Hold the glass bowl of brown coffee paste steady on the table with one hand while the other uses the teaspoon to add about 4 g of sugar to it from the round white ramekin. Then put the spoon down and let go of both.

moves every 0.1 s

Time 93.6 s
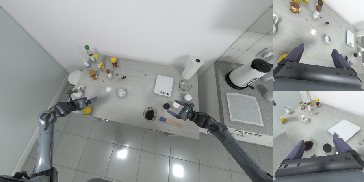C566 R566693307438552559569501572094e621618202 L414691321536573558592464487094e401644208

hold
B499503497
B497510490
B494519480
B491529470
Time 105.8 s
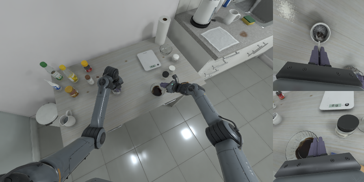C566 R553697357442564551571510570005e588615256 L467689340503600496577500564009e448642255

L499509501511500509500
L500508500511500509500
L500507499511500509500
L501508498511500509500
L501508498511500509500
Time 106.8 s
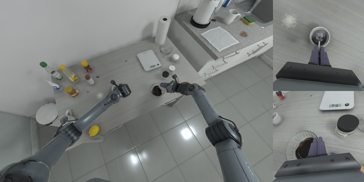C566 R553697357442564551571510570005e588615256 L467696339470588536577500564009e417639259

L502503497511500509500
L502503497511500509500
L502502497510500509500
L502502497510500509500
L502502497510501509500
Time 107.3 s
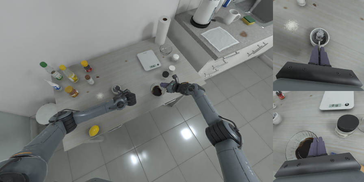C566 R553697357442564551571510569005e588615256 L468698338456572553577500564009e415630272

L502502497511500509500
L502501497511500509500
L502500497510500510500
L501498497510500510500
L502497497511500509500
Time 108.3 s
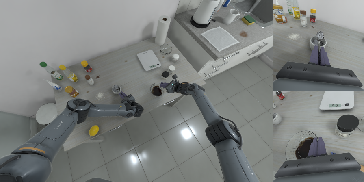C566 R553697357442564551571510569005e588615256 L470696336440532573577500564009e432622283

hold
hold
hold
hold
L500501499
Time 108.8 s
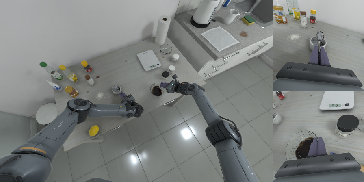C566 R553697357442564551571510570005e588615256 L470696336439532573577500564009e433622284

hold
hold
L500500499
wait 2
L503500500500501500500
L506499501500503500500
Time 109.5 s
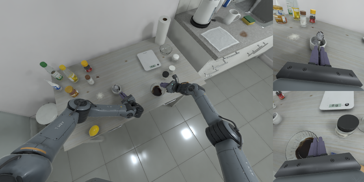C566 R553697357442564551571510570005e588615256 L471696336440532574578500563009e433622283

L511498501499505499500
L515498502498507498500
L520497502497510498500
L523495502497512498500
L526495502496513497500
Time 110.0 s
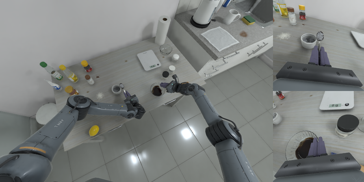C566 R553697357442564551571510570005e588615256 L481694337455537581588500548009e433619286

L528496502495514497500
L529495501496514497500
L529495500496515498500
L529496499495515498500
L528496498495514498500
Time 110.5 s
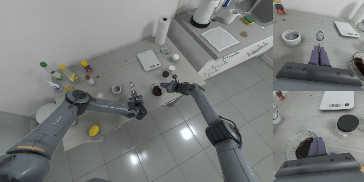C566 R553698357442564551571510569005e588615256 L497691338480546586597499523009e434613291

L528496496495514498500
L529496496495515499500
L528497495495515499500
L527497494495514499500e500493504
L528497493495514499500
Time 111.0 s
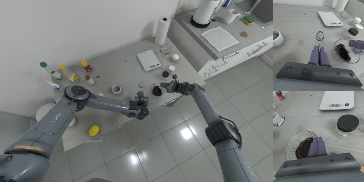C566 R553698357442564551571510569005e588615256 L512689335505555584600498496009e435608294

L528497492495515500500
L528497491495515500500
L527498489494514500500
L526498489494514500500
L525498489494514500500
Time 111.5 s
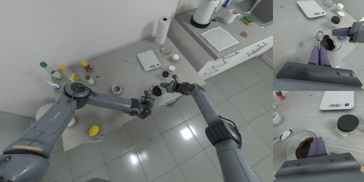C566 R553698357442564551571510569005e588615256 L527688330527563573595496469009e437605296

L522498490493512500500
L518498492492509499500
L513499494490506497500
L510499496487504496500
L506499498485501495500
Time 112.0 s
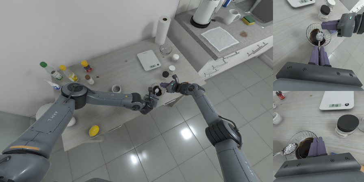C566 R553698357442564551571510569005e588615256 L536687326539574556590484459009e435606296

L502498500484499494500
L500498500483497494500
L501497501482496494500
L501498501482496495500
L500498502483495495500
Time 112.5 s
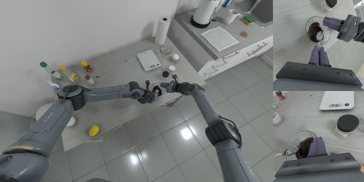C566 R553698357442564551571510569005e588615256 L536686327544584532589463473009e432608294

L501498502483494495500
L501498502483494495500
L502498503484493495500
L502498503484492496500
L502497503483492496500
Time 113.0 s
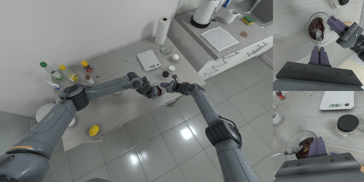C566 R553698357442564551571510569005e588615256 L537684329549586511587450500009e434608294

L501496504484492496500
L501496504485492497500
L502496503486492497500
L502497503489493498500
L501498502491495499500
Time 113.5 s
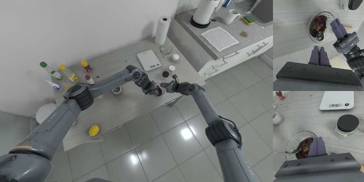C566 R553698357442564551571510569005e588615256 L538683331553584497582449525009e439608294

L501498502493496499500
L500499501496497499500
hold
hold
L500500500
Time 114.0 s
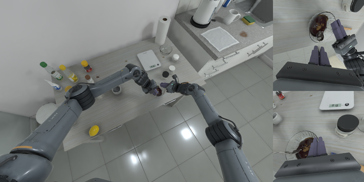C566 R553698357442564551571510569005e588615256 L538682331555584494581449530009e441607294

hold
hold
hold
hold
L500499500
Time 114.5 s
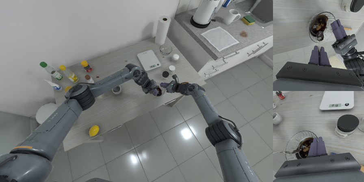C566 R553698357442564551571510569005e588615256 L538682331555584494581449530009e441607294

hold
hold
hold
L500498499502502500500
L499495497505504501500
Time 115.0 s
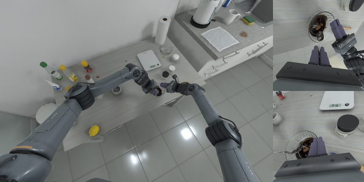C566 R553698357442564551571510569005e588615256 L538681331554584495581449527009e441607294

L498491496509506502500
L496489496512507502500
L494490498514508503500
L490493501516507504500
L485497507516505506500
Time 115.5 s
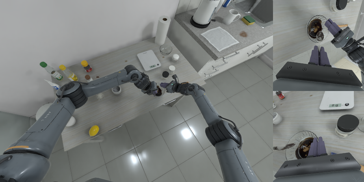C566 R553698357442564551571510570005e588615256 L534676331549586510587450503009e433605296

L479504513516503507500
L477508517517502508500
L476511517517502508500
L476513517517502508500
L475515518517502508500
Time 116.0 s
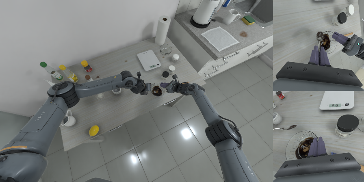C566 R553698357442564551571510570005e588615256 L522682340537586536593466486009e425604296

L476516517517502508500
L476518518517501507500
L477520517517501507500e493500499
L476523517517501508500e497499500
L477524517517502508500
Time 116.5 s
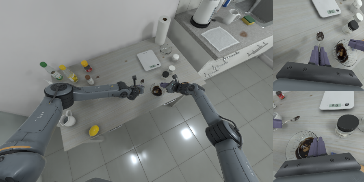C566 R553698357442564551571510570005e588615256 L509693350526575561596486475009e420604295

L477525516516502507500
L481523513514501506500
L486521510510501505500
L493517505506501503500
L497513502
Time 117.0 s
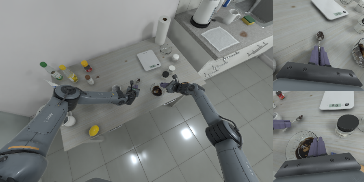C566 R553698357442564551571510569005e588615256 L501704356522563574596500472009e425608294

L499509500
L500506499
L500504499
hold
hold
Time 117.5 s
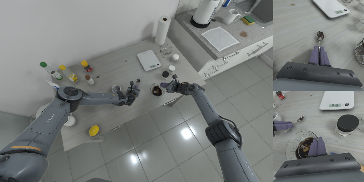C566 R553698357442564551571510570005e588615256 L501706356522563574596500472009e426609293

hold
hold
R500502500500500500531 L500500499500500500527
hold
hold
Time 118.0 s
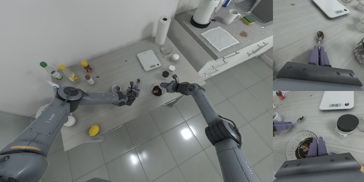C566 R553698357442564550571510569015e588615257 L501706356522563574596500472009e426609293

hold
hold
hold
hold
hold
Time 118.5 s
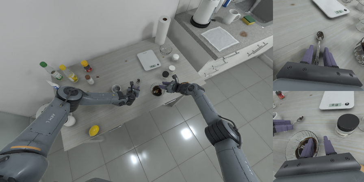C566 R553698357442564551571510569036e588615257 L501706356522563574596500472036e426609293

hold
hold
hold
hold
R500498500 L500498500
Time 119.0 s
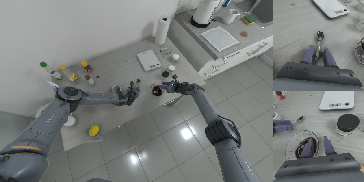C566 R553698357442564551571510570036e588615257 L501706356522563574596500472036e426609293

R500496500 L500496500
R501491500 L499490500
R503483499 L499482498
R507475496500500500524 L498474494500499500524
R513470491 L497467488
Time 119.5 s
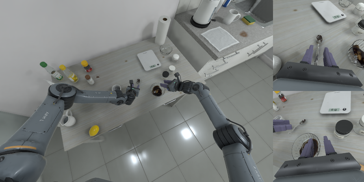C566 R555689356442564551571510569036e595615252 L500696354521563574596500472036e422605295

R519467486 L495463482
R521465482 L494461479
R519470483 L494467480
R514479487 L496476486
R508488493 L497486492
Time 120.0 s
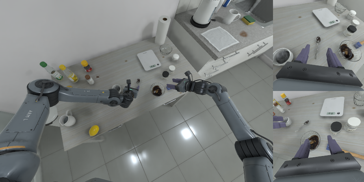C566 R564674348442564551571510569060e611611241 L497679344521563574596500472060e409598295

hold
L500499500
hold
hold
hold
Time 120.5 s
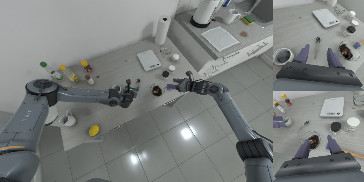C566 R565673348442564551571510569060e612611240 L497678344521563574596500473060e408597295

hold
R500499500
hold
R500500500
hold
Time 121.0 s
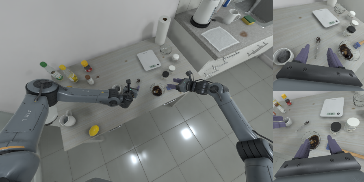C566 R565673348442564551571510569060e612611240 L497678344521563574596500473060e408597295

hold
hold
hold
hold
hold
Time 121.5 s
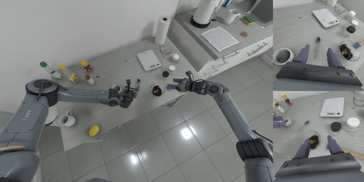C566 R565673348442564551571510569060e612611240 L497678344521563574596500473060e408597295

hold
hold
hold
hold
hold
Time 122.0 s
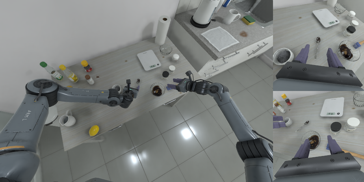C566 R565673348442564551571510569060e612611240 L497678344521563574596500473060e408597295

done
